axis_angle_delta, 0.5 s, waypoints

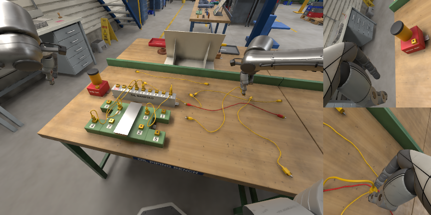R 593 -521 110, -40 -7 -91, 80 -52 -31, 1, tips 17 39 134, 18 62 136, 7 49 68, -11 47 60. L 626 344 253, -6 31 -95, -98 -18 0, 16, tips 15 -28 134, 16 -73 136, 7 -47 80, -11 -43 71. Base. Head -9 46. Camera 135 -13 533, 69 -10 -72, -15 -99 0

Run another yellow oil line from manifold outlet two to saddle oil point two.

right position: 2.6 10.3 3.4; rotation: 0.72 -0.43 0.55 34.0; gripper: 0.0; thumb: -0.2 3.8 -1.9; index: 0.6 -3.7 -2.1; middle: 0.0 0.0 -0.1; ring: 0.0 0.0 -0.1
left position: 0.0 0.0 0.0; thumb: 0.0 0.0 0.0; index: 0.0 0.0 0.0; middle: 0.0 0.1 -0.1; ring: 0.0 0.0 0.0
base: 0.0 0.0 0.0
